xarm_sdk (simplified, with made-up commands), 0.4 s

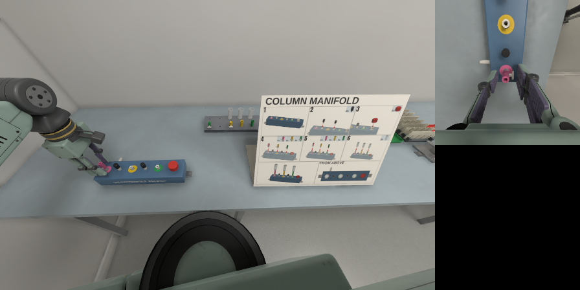R 550 316 84, 0 0 -100, -99 14 0, 37. Base. Head -10 50. Camera 232 -14 484, 64 -11 -76, -18 -98 0
arm.set_servo_cartesian([549.8, 316.1, 84.3, -179.8, 0.2, -98.0])
arm.set_gripper_position(261)
base.move(0.0, 0.0, 0.0)
head.move(-10.1, 49.7)

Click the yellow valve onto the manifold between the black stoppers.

arm.set_servo_cartesian([553.0, 306.6, 115.1, -179.9, 0.2, -98.0])
base.move(-0.2, 0.0, 0.0)
